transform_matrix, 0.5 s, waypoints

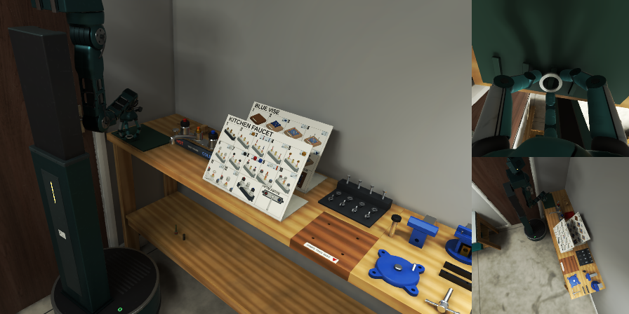R 343 136 24, 0 0 -100, -45 -89 0, 41, tips 0 -26 152, 24 14 152, -28 16 153. Base. Camera -791 -1238 791, 76 47 -45, 55 -83 5
matrix: 0.893 -0.450 0.002 0.343 -0.450 -0.893 0.004 0.136 0.000 -0.004 -1.000 0.024; gripper: 0.041; thumb: 0.000 -0.026 0.152; index: 0.024 0.014 0.152; middle: -0.028 0.016 0.153
base: 0.000 0.000 0.000

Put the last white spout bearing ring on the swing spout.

matrix: 0.893 -0.449 0.003 0.344 -0.450 -0.893 0.004 0.137 0.001 -0.005 -1.000 0.023; gripper: 0.021; thumb: 0.000 -0.018 0.150; index: 0.015 0.009 0.149; middle: -0.018 0.010 0.149
